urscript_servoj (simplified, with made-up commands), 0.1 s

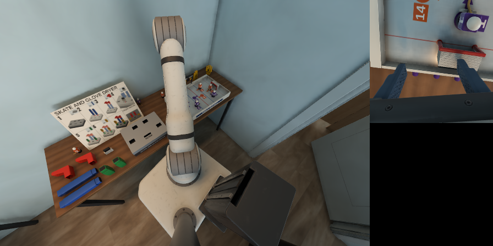R joints 41 44 105 -1 31 47, 457 -350 882, 0 0 -100, -100 -4 0, 75. Torso joints 567. Base. Head -49 58. Camera -31 98 1584, 35 -40 -85, -76 -65 0
servoj([0.7198, 0.7594, 1.8317, -0.0106, 0.5497, 0.8154])
rq_move(81)
set_torso([0.567])
set_base([0.000, 0.000, 0.0000])
set_head([-0.8596, 1.0092])

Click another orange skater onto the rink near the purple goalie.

servoj([0.6816, 0.8014, 1.7260, -0.0096, 0.6113, 0.5427])
rq_move(152)
set_base([0.000, 0.000, 0.0001])
